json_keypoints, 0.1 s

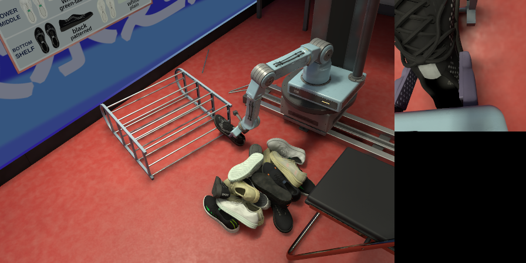R 450 -279 85, -12 -64 -76, -99 6 10, 54. Base. Camera 1730 758 1593, -50 -55 -67, -66 74 -10
{"arm": {"points": [463.4, -201.9, 176.3, 486.5, -281.3, 81.8, 412.6, -276.7, 89.1]}, "base": [0.0, 0.0, 0.000]}

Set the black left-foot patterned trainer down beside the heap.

{"arm": {"points": [462.6, -201.7, 176.3, 481.6, -280.7, 82.2, 417.3, -277.3, 88.6]}}
